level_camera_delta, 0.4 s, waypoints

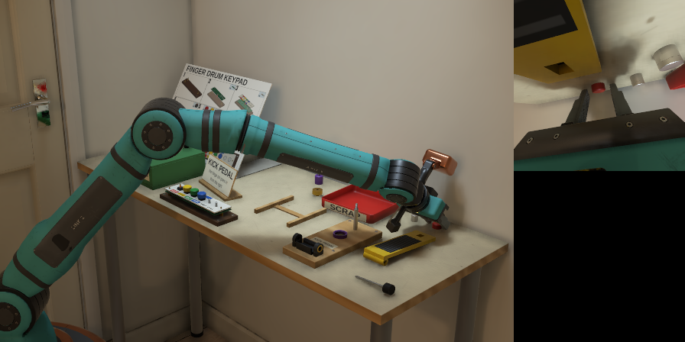R 444 719 1586, 56 67 49, -66 0 75, 38. Base. Camera 737, 0 35 94, 100 1 0

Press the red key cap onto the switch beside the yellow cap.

R500500499500500500462 B500500500
